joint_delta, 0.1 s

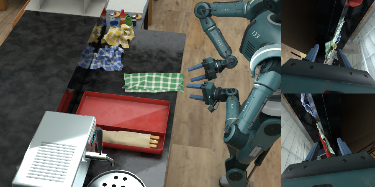R joints 79 17 -147 128 -26 -102 45, 369 -63 5, 91 31 -26, -27 0 -96, 59. L joints 30 44 -94 129 -48 -70 6, 365 65 6, 91 -32 -27, 28 1 96, 60. Torso joints 488. Base. Camera 393 1603 1359, 10 -73 -67, -99 -15 1

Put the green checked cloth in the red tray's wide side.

R496511513496497514489500 L505497503496507504499500 B500500500
